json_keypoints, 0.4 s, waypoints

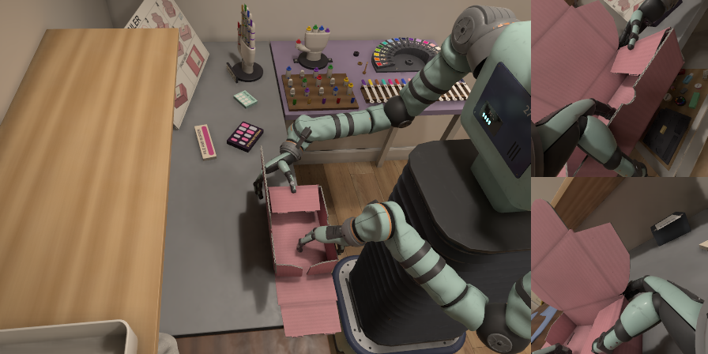R 493 -97 63, -1 98 -22, 99 -3 -17, 72, tips 13 -4 104, 18 81 105, 4 81 105. L 399 49 15, 2 -1 -100, -97 26 -3, 81, tips 13 5 103, 18 -89 104, 3 -88 106. Base. Camera 625 476 837, -11 -62 -77, -99 11 5
{"right": {"points": [494.2, -214.1, 88.9, 448.3, -95.5, 70.6, 538.7, -98.4, 55.1], "thumb": [13.3, -3.8, 104.1], "index": [17.8, 80.5, 105.4], "middle": [3.6, 80.7, 105.1]}, "left": {"points": [396.0, 49.4, 134.7, 350.4, 61.7, 13.5, 447.6, 35.8, 16.0], "thumb": [13.0, 5.2, 103.0], "index": [18.2, -89.3, 104.2], "middle": [3.1, -88.0, 106.2]}, "base": [0.0, 0.0, 0.000]}

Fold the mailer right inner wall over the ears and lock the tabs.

{"right": {"points": [493.3, -215.6, 84.9, 444.8, -97.5, 65.5, 539.1, -99.8, 50.5], "thumb": [2.3, -7.8, 100.8], "index": [17.8, 80.8, 105.4], "middle": [3.6, 80.8, 105.1]}, "left": {"points": [391.2, 44.5, 189.0, 346.5, 59.2, 67.9, 441.2, 28.2, 70.2], "thumb": [13.0, 5.7, 104.5], "index": [18.2, -86.2, 105.2], "middle": [3.0, -85.3, 105.1]}}
